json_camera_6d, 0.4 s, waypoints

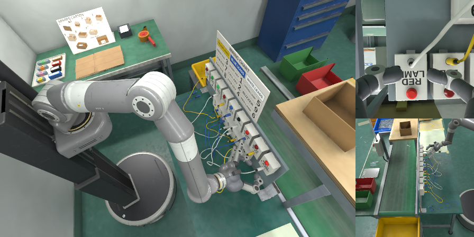R 329 216 777, 91 -13 40, -34 -80 49, 35, tips 0 -30 158, 30 123 158, 0 28 160, -30 123 159. Base. Camera 1781, -13 -54 -83
{"arm": {"position": [0.329, 0.216, 0.777], "rotation": [-0.257, 0.580, 0.773, -0.335, -0.804, 0.491], "gripper": 0.035, "thumb": [0.000, -0.030, 0.158], "index": [0.030, 0.123, 0.158], "middle": [0.000, 0.028, 0.160], "ring": [-0.030, 0.123, 0.159]}, "base": [0.000, 0.000, 0.000]}

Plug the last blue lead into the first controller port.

{"arm": {"position": [0.275, 0.240, 0.752], "rotation": [-0.418, 0.569, 0.708, -0.327, -0.822, 0.467], "gripper": 0.034, "thumb": [0.000, -0.030, 0.158], "index": [0.030, 0.125, 0.157], "middle": [0.000, 0.027, 0.160], "ring": [-0.030, 0.124, 0.157]}, "base": [0.000, 0.000, 0.000]}
